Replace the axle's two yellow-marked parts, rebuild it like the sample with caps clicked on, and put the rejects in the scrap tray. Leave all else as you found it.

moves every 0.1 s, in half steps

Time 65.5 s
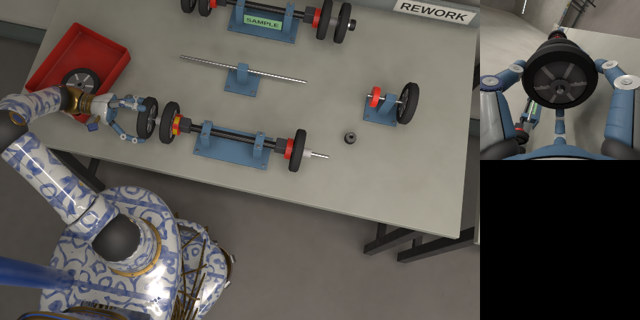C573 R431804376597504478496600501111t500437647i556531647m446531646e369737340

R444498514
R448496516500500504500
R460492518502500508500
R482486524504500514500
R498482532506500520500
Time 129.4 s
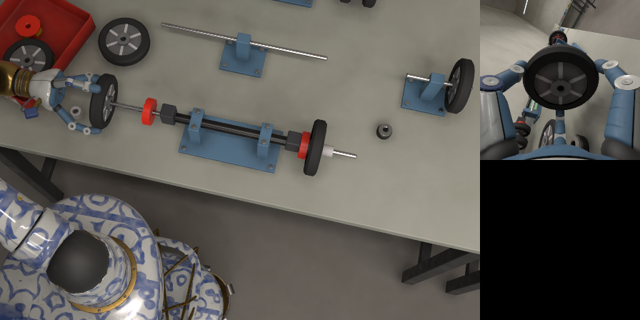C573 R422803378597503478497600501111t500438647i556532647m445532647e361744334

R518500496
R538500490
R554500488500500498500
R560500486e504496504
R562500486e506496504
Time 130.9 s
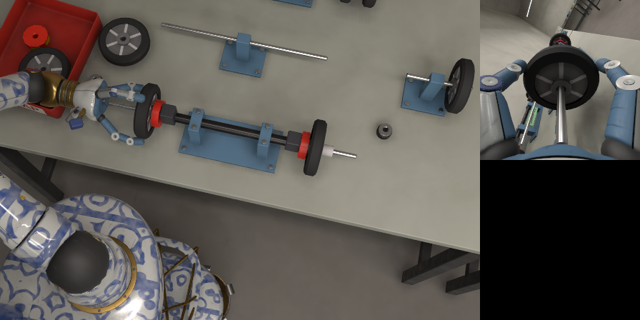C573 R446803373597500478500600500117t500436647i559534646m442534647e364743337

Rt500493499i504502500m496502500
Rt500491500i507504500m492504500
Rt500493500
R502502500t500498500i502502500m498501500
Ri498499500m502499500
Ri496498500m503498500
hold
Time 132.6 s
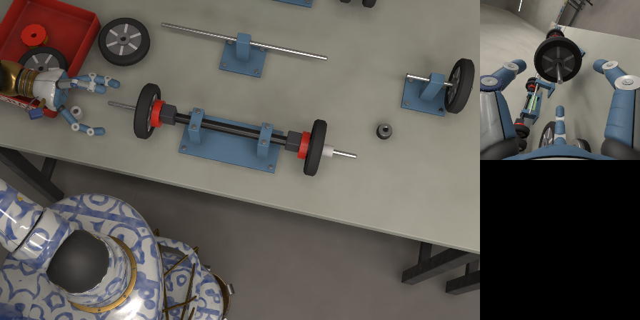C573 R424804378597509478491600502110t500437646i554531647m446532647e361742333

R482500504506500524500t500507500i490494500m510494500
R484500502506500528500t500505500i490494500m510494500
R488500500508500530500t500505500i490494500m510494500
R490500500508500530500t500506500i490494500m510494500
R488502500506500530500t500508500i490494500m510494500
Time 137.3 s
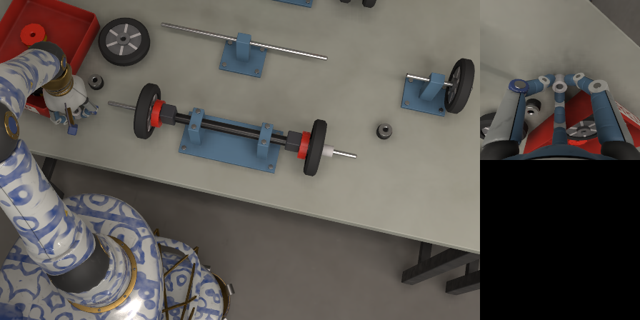C573 R405820379497600501403497522018t500483646i514508646m485508646e408699321

hold
R500496500
R500484500
R500472500500500496500
R500472500498500488500
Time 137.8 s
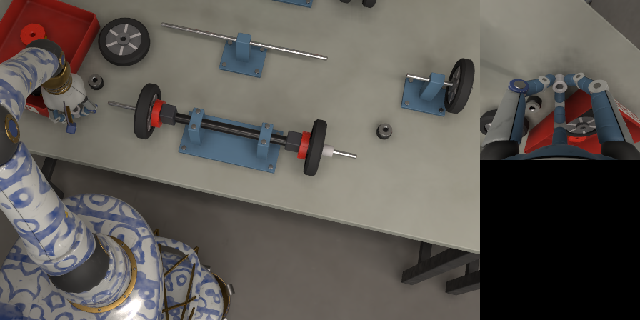C573 R405818379498600501403497523018t500483646i514508646m485508646e409698319

R500480500494500480500e470504492
R502486500492500470500
R504486500492500464500
R506488502492500464500
R508492502492500464500
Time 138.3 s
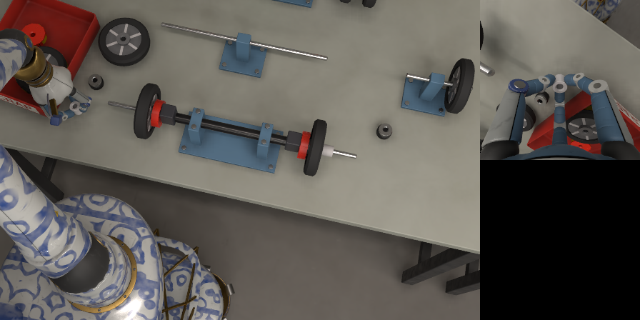C573 R407812379525597495406525522018t500483646i514508646m485508646e399700319

R508494502490500464500
R508494502490500462500
R510494502492500462500
R510494502492500464500
R510494500492500464500
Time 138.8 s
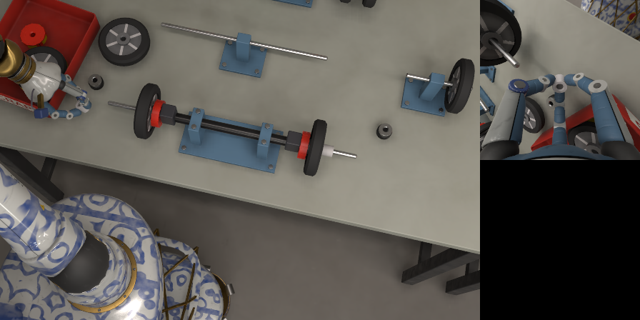C573 R410810379556582487420557519018t500483646i514508646m485508646e385709323

R508494500490500464500e444546514
R508492502490500464500
R510492502492500462500
R510494502492500462500
R508492502492500464500
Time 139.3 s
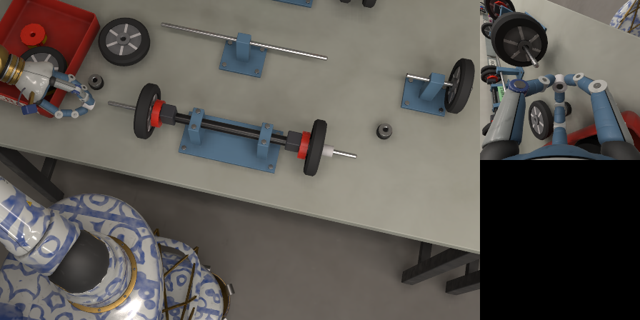C573 R413808379580557482444582513018t500483646i514508646m485508646e372721327

R508492502492500464500
R510492500490500464500
R510494502490500462500
R510494502492500464500
R512496498492500466500
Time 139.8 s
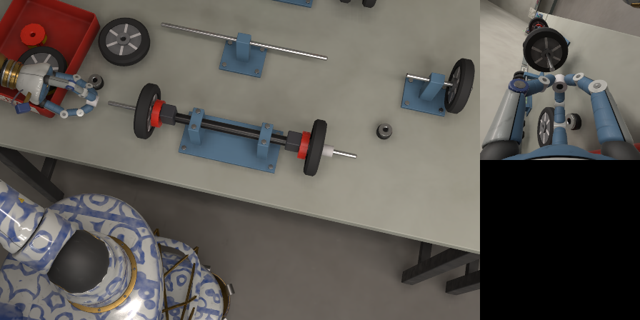C573 R416805380594526478475597506018t500483646i514508646m485508646e363736331

R514498496492500466500
R516500498494500474500
R516500498496500484500
R514500496498500490500
hold
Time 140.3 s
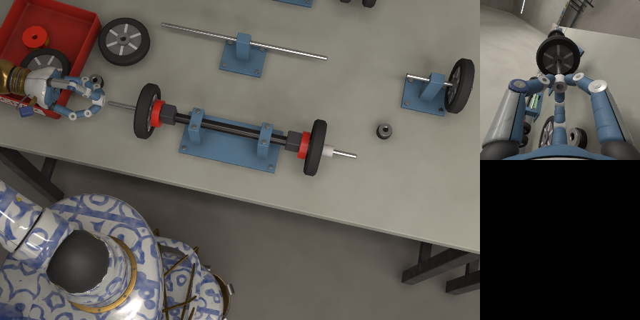C573 R420804379597505477495600501018t500483646i514508646m485508646e360745333

Ri481489488m521490487
hold
R502500500
R508500498498500500500e496502496
R514500494
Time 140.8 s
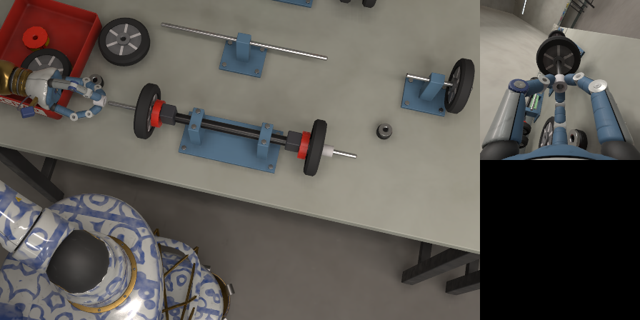C573 R421804379597504477496600501018t500483646i514508646m486508646e359746333

R516500494
R516500496
R510500498
hold
Rm519489488
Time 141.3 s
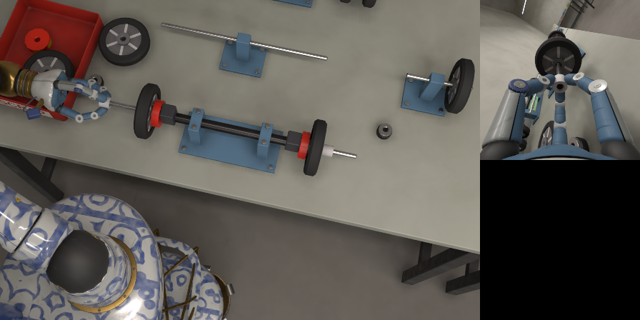C573 R423804378597504477496600501018t500483646i514508646m486508646e359745333

hold
hold
hold
R516500496
R532500492
R544498490
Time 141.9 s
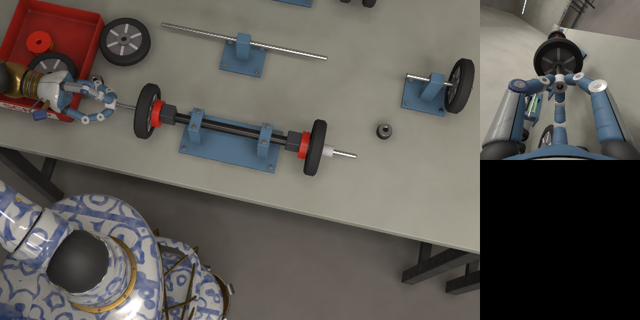C573 R428804377597504477496600501018t500483646i514508646m486508646e360744333

R550498488
R548500488
R540500490
R530500492
R522500494t500511495i485492492m515492492
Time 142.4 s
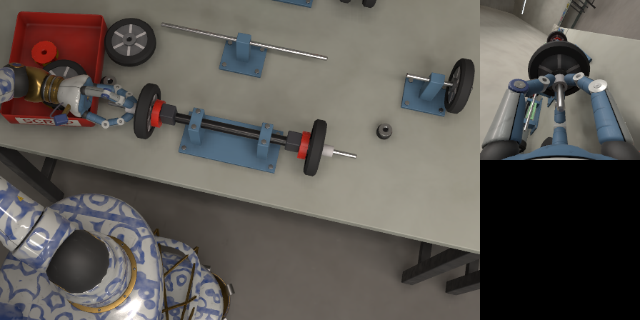C573 R438804375597504477496600501018t500483646i514508646m486508646e362742335

R514500496t500504499i495497498m505497498
Rt500499500i501500500m499500500
Rt500499500i501501500m499501500
Rt500498499i501501499m499501499
Rt500498499i501501499m498501499
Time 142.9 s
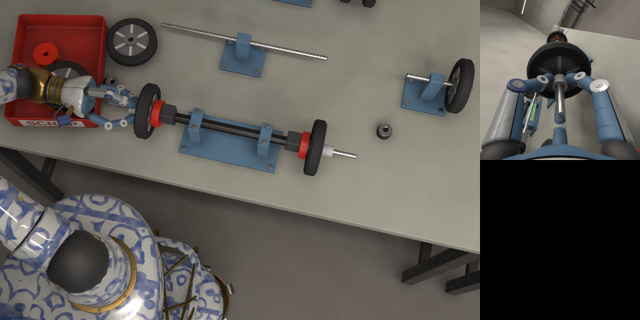C573 R439804374597504477496600501023t500481646i517509647m484509646e362742335

Rt500496500i503502500m497502500
Rt500497500
Ri503502500
Rt500499500m498501500
hold
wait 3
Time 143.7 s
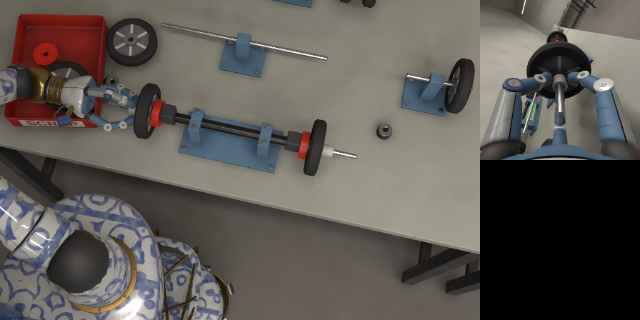C573 R439804374597504477496600501031t500477646i520511646m480512646e362742335

R482500504
R460500510e490510492
R440498516e486514490
R430498518
R434500518500502502500
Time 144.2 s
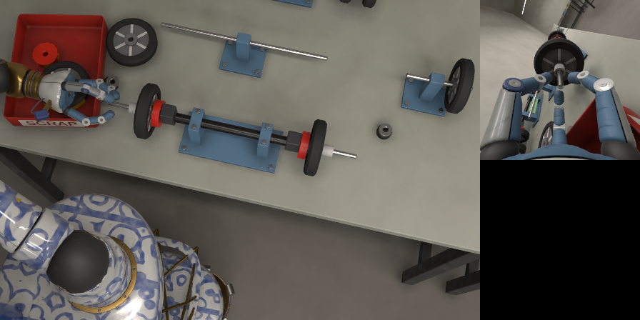C573 R428803377597504477496600501030t500477646i520511646m479510646e360744333

R446502520500502504500t500496501i503502501m497504501
R468504526502500510500t500490501i509506501m491509501
R490504530504500516500t500485500i515512500m487509500
R502502530506500520500t500483500i521517499m485509500
R506502528508500524500t500482500i524517498m480513500
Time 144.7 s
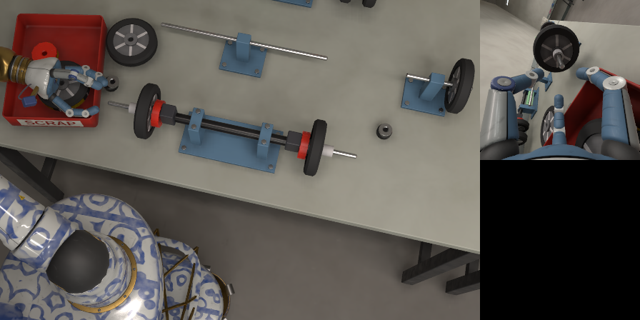C573 R420804384596519477482598504062t500460647i536519646m468516646e363742335

R508502526508500526500t500482500i519513499m475518499
R510502526506500528500t500482500i520516498m471521497
R510504526506498528500t500482500i523519497m470523494
R508506528506498528500t500482499i526521495m469524491
R506508528508500528500t500486500i523525494m473522491
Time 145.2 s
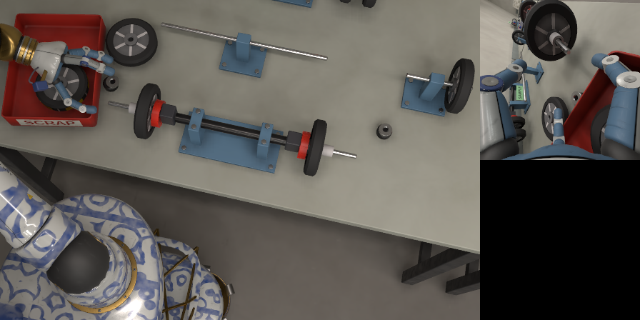C573 R423804391588543479458590510126t500433647i564524645m432535644e371731337

R506508526508500528500i518527493m480519491
R506508526508498528500t500496500i513528493m490514494
R508508528510498526500i508527493m499507498
R508508528512500526500i502526495m505501503e526478502
R508508526514502526500i496523497m514490508
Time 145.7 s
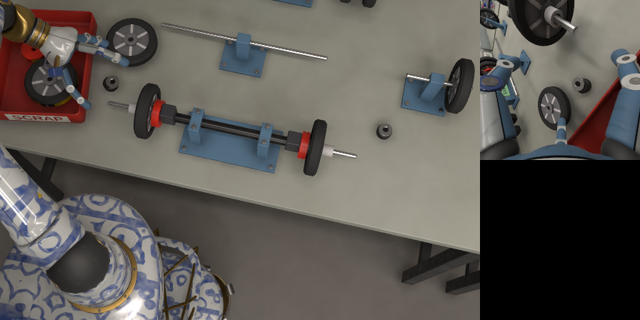C573 R424805398573565482436576513142t500426647i578547641m421551639e380724339

R508504526512502526500i494513498m516487508
R512498524510502526500i491498503m513488506
R512496524510502526500i489492505
R510498524508500526500i491486505m503497501
R510498524508500526500i494487504
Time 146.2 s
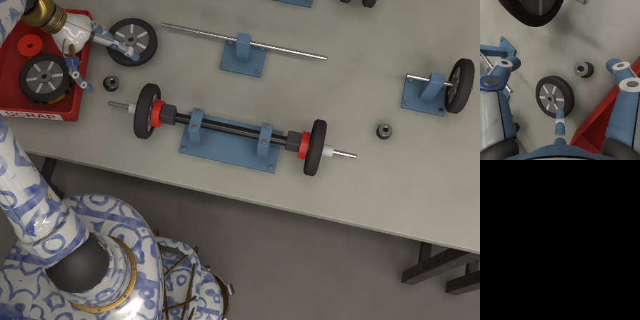C573 R426806404557581486421559518137t500426647i567546644m435538646e390718340

R510498524508500526500
R510498524508500528500
R510498524508500528500
R508498524506500528500
R510498524506500528500
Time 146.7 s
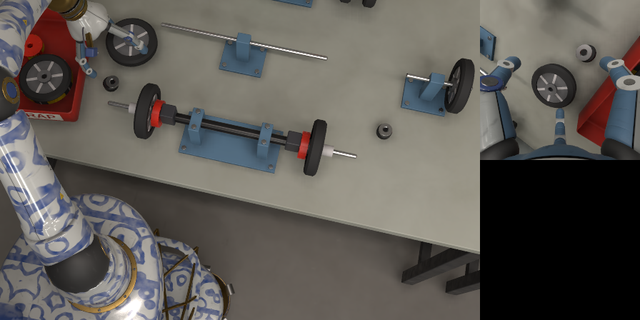C573 R428805412532594492408533521132t500426647i564537646m436537646e401714342

R510500524506498528500
R508500524508498526500
R508498526508500526500
R510500526508500528500
R510504526508500528500
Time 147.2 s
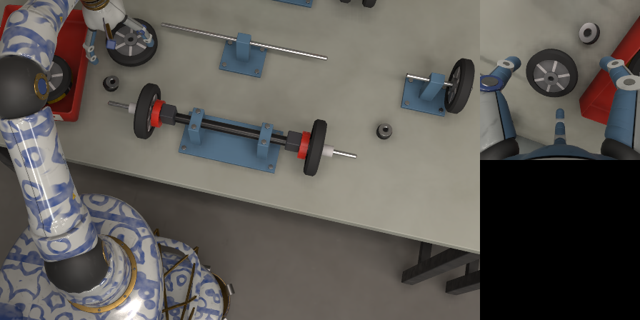C573 R429806418510599498403511522132t500426647i564537646m436537646e412713344

R510506526506500524500
R506514522504500516500
R504520516502500510500
R502516508502500506500
hold
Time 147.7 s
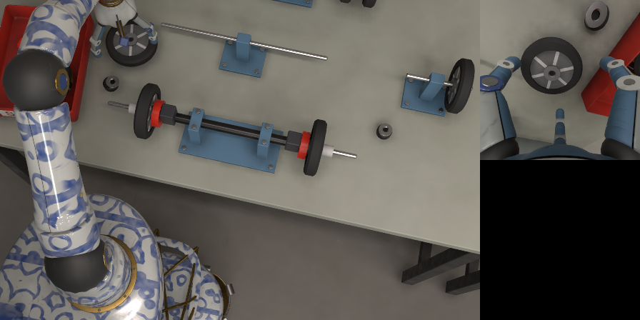C573 R430810423496600501403496522132t500426647i564537646m436537646e419716348

hold
hold
R512504498
R524512498
R520524498
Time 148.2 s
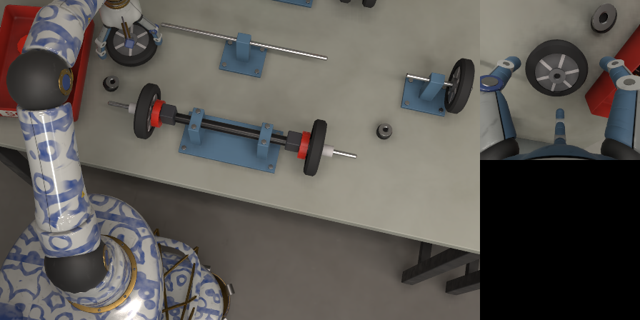C573 R433811423496600501403496522132t500426647i564537646m436537646e420716349

R508534498t500502500i497498500m503498500
R502536500t500504500i495497500m505497500
R500530500t500504500m505497500e492512510
R500518500t500503500i495497500m505497500
Rt500502500i495497500m505497500
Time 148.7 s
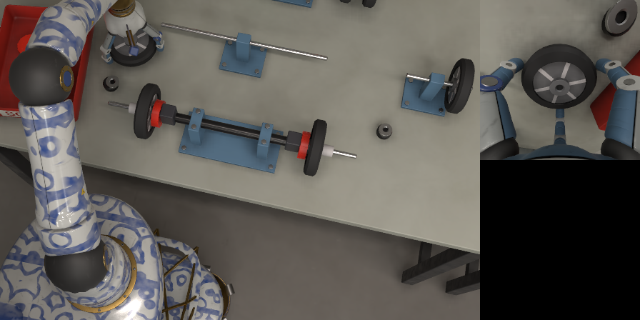C573 R434819423496600501403496522120t500431647i558534646m442534646e420719351

Rt500502500i495497500m505497500
R500500500t500503500i495497500m505497500
Rt500504500i500500501m500500501
Rt500519501i474485499m526485499
Rt500540497i450471488m550471488
Rt500555489i434462470m566462470
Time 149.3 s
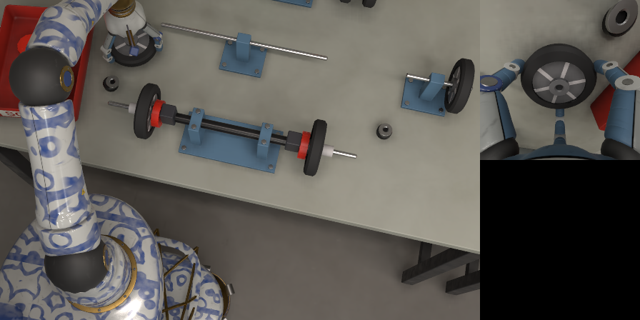C573 R434819423496600501403496522112t500434647i555532646m445531646e420719351

Ri435463471
Rt500555488m564464471
R500498500
R500482498
R500464496500500496500
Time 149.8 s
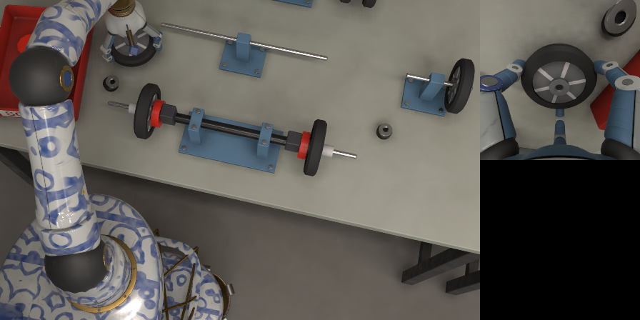C573 R434817423496600501403496522111t500435647i554532646m446531646e420718351

R496458490498500490500
R492460484496500482500
R488466478492500474500
R486472474490500468500
R484478472490500464500
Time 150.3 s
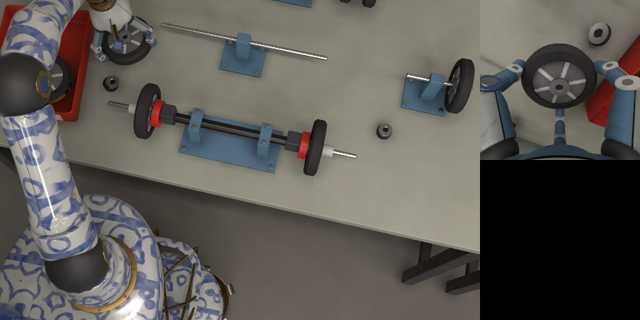C573 R432808418515599496404515522111t500435647i554532646m446531646e411714346

R484480470492500464500
R484484468492500464500
R482486468490500464500
R482488468490500464500
R482490468490500464500
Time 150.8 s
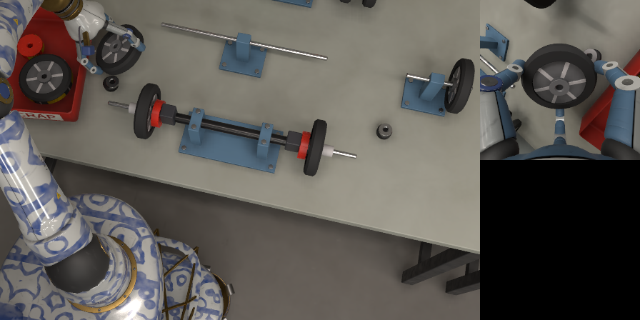C573 R429803410543590490413544520111t500435647i554532646m446531646e397715341

R482492466490502464500e440522490
R482492466490500462500
R480494468492500462500
R482496468492500464500
R482498466490500464500
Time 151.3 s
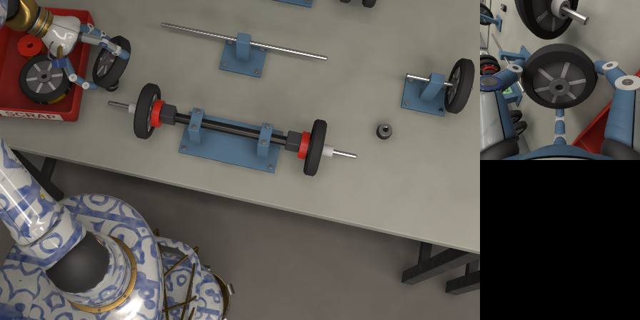C573 R425801400573567484435575515111t500435647i554532646m446531646e382721338

R482498466490500464500i436461471m565464471
R480500466490500464500
R480502466492500464500
R482504466492500464500
R482506466492502466500
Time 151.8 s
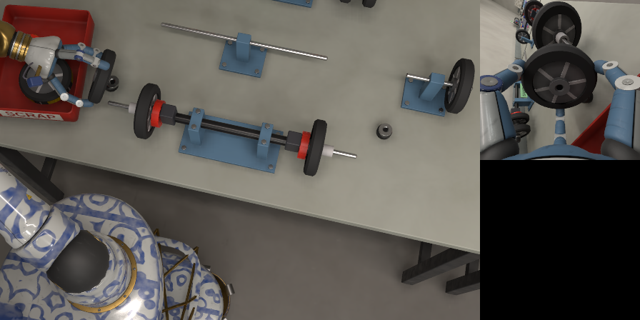C573 R420800391591537480464593509111t500435647i555532646m447532646e370732336

R482508468490502466500e456556492
R484510468490500466500
R488514466492500470500
R494516466494500476500
R504514474496500484500
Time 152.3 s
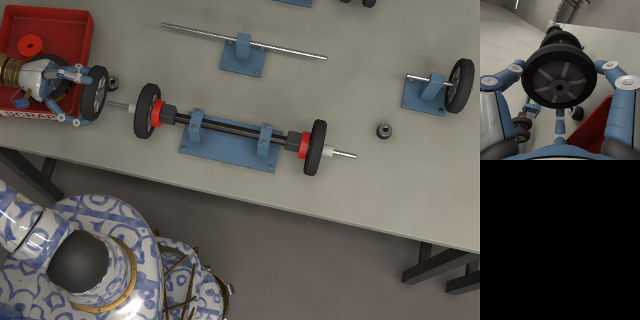C573 R417802382597508478492600502111t500435646i554532646m446531646e360744333

R512512480496502492500
R510512488
hold
hold
hold
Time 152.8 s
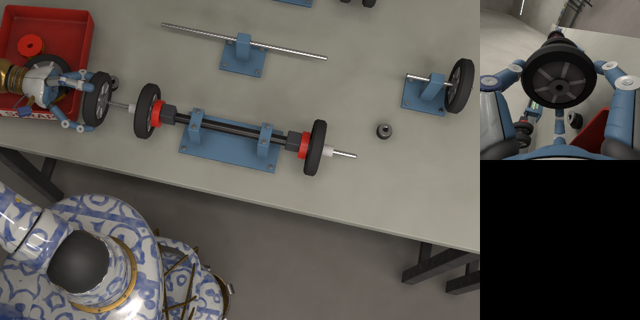C573 R419803379597506477495600504111t500435646i554532646m446530646e359745332

R504510498
R508514496492496498500
R512512496m565466471
R512510496i436462471m565464471
R508508498490498498500
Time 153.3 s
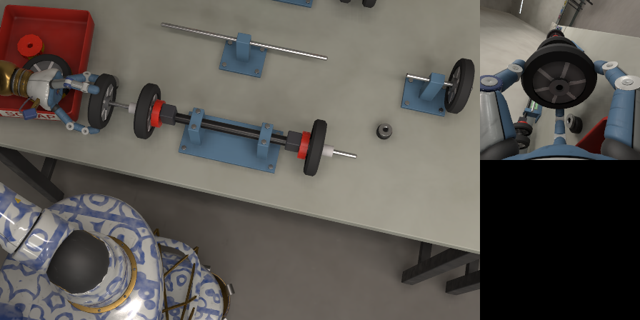C573 R421804378597507478494600504111t500435647i554532646m446531646e359744332

hold
R502506500
hold
R502506500
R514508496
R530508492494500494500
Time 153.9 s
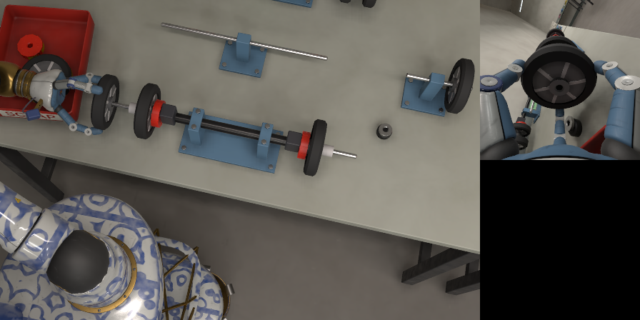C573 R424804378597506478494600502111t500435646i554532646m446531646e360744332

R538506492
R540504490496500498500
R534502492
R526502494498500500500t500544495i448470485m552470484
Rt500515501i481489500m519489500
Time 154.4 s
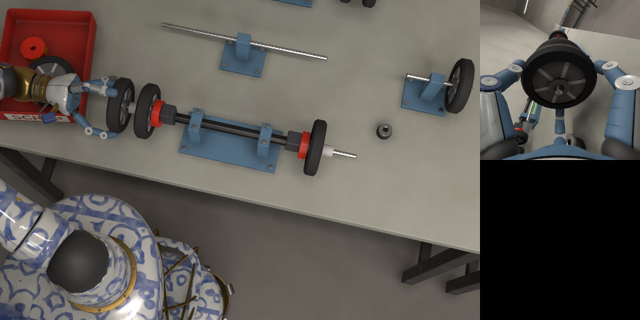C573 R432804376598503478497600500111t500435647i554532646m446531646e360744334

R508502498t500499500i500500501m499500500
Rt500499500i501501500m499501500
Rt500499500i501501500m499501500
Rt500499500i501501500m499501500
Rt500495499i504502500m496503500
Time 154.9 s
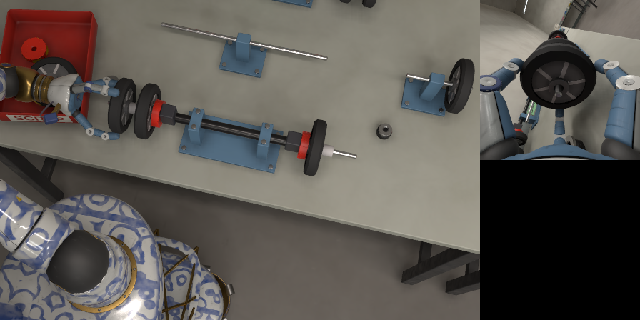C573 R432805376598503478497600500118t500431646i557533646m443532646e361744334

Rt500493499i508505500m492506500
Rt500495500i506503500m494504500
Rt500500501i502501500m498502500
hold
hold
Rt500501500
Rt500501500
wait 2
R500498500502500506500
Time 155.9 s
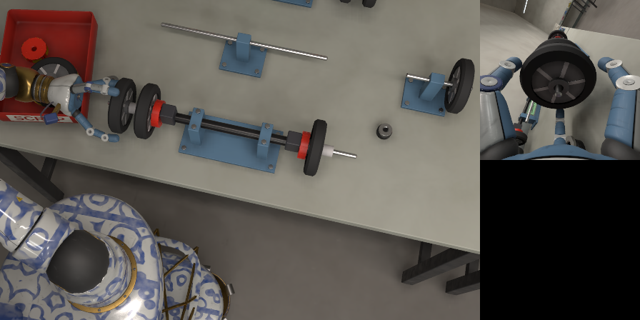C573 R432805376598503478497600500128t500428647i562536647m438536647e361744334

R498496500504500512500
R498494500504500516500e508472490
R500494500504500518500
R500492500504500518500
R498490500504500518500
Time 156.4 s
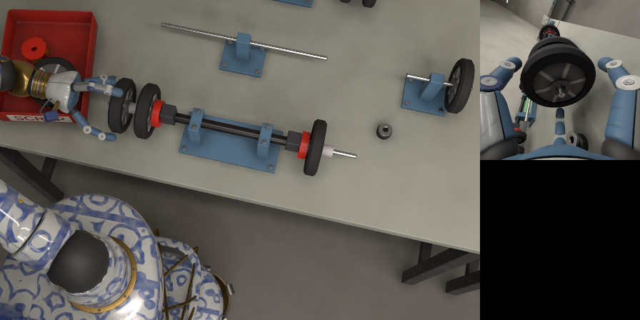C573 R432804376596516479484599503128t500428647i562536647m438536647e364735331

R496490500504500518500
R498488500504500518500
R496482502504502516500
R492478502506504514500t500503500i498498500m502498500
R490478504510508514500t500508500i493496500m507495500
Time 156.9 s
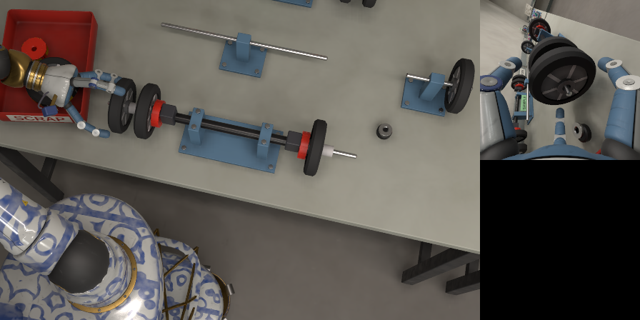C573 R430800376592534479467594508127t500429647i562536647m438536647e370725328

R486476506514512518500t500512500i490494500m510494500
R484476508516516522500t500510500i490494500m511494500
R484480506518520524500t500507500i490494500m511494500
R484482508520520526500t500504500i490494500m511494500
R482484508520520526500t500504500i490494500m511494500
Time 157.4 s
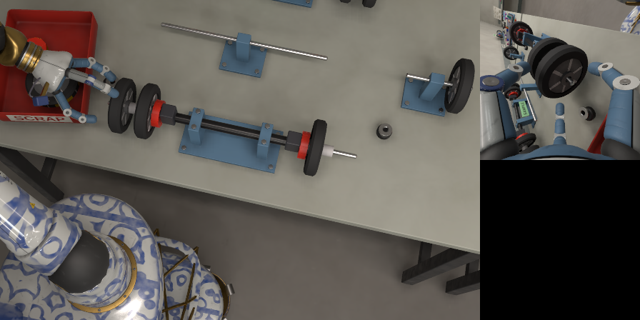C573 R425795378579555473452583528096t500442647i548527647m453527646e378716327

R482486508520520526500t500506500i490494500m511494500
R480488508520520528500t500508500i490494500m510494500
R480490510520520528500t500509500i490494500m510494500
R480494510520520526500t500509500i490495500m505497500
R480498510520518526500t500511500i495498500m504498500e524478486
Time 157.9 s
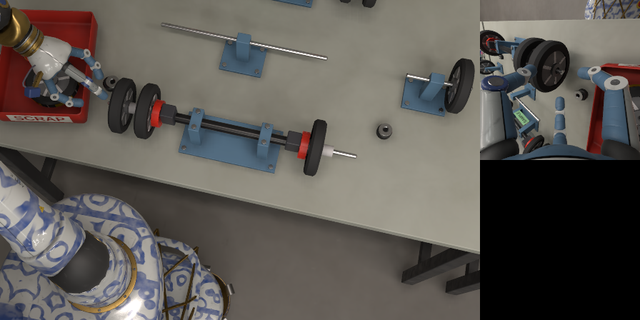C573 R419793380557578473441562552067t500452647i534519647m467519647e387708324

R480498508522518526500t500512500i496498500m504498500
R480500508520520526500t500501500m502499500
R482504510520520528500t500511497i482489494m518490494
R484510510520518528500t500502500i499499500m501499500
R486514508520518526500t500504500
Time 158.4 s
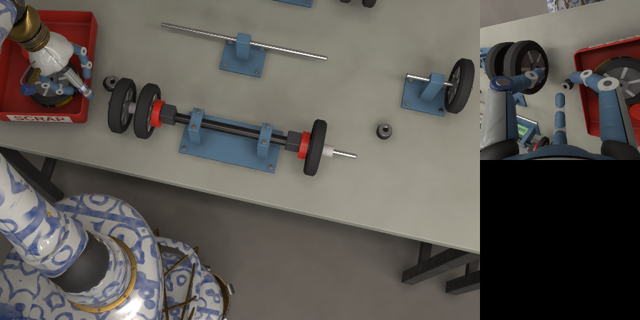C573 R414794383534592480439537570045t500464646i523514645m476514645e395702320

R492518506520520526500t500500501
R496522504520520528500
R500524502520518526500
R502526500520516524500
R504526500514512518500
